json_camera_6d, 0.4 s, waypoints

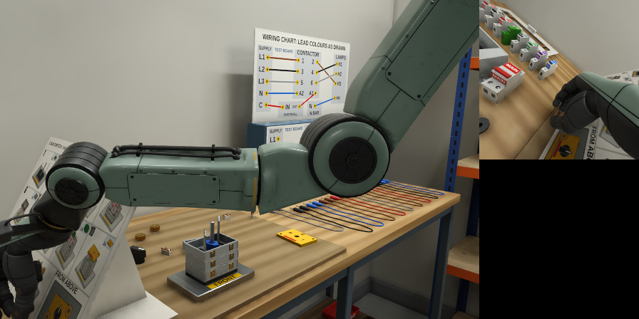R -344 230 586, -9 99 14, -86 -15 48, 21, tips 19 36 149, 31 76 150, 8 76 150, -13 48 77. Base. Camera 399, 2 -98 -19
{"arm": {"position": [-0.344, 0.230, 0.586], "rotation": [-0.495, 0.078, -0.865, -0.864, -0.150, 0.481], "gripper": 0.021, "thumb": [0.019, 0.036, 0.149], "index": [0.031, 0.076, 0.150], "middle": [0.008, 0.076, 0.150], "ring": [-0.013, 0.048, 0.077]}, "base": [0.000, 0.000, 0.000]}

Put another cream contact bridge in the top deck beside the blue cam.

{"arm": {"position": [-0.331, 0.201, 0.588], "rotation": [-0.509, 0.080, -0.857, -0.856, -0.151, 0.495], "gripper": 0.018, "thumb": [0.019, 0.037, 0.149], "index": [0.031, 0.075, 0.150], "middle": [0.008, 0.074, 0.150], "ring": [-0.013, 0.048, 0.077]}, "base": [0.000, 0.000, 0.000]}
